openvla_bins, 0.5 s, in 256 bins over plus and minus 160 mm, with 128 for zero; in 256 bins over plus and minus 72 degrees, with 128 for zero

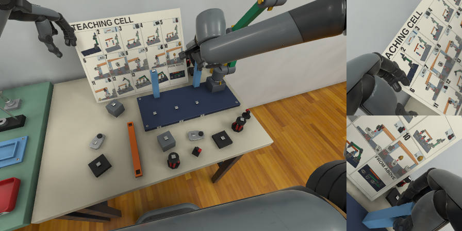R 98 -200 622, 27 49 83, -34 -76 56, 18, tips 17 29 123, 25 63 124, 6 62 125, -14 42 56. L -336 -211 484, 0 58 81, -18 80 -57, 45, tips 17 -16 123, 26 -78 124, 6 -77 125, -13 -40 66. Base. Head -11 54. Camera 523, 0 -58 -81

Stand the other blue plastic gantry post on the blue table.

128 130 131 128 128 128 8 128 128 128 128 128 128 128 128 128 128 128 128 128 128 128 128 128 128 120 128 128 128 128 128 128 128 128 128 128 128 128 128 128 128 128 128
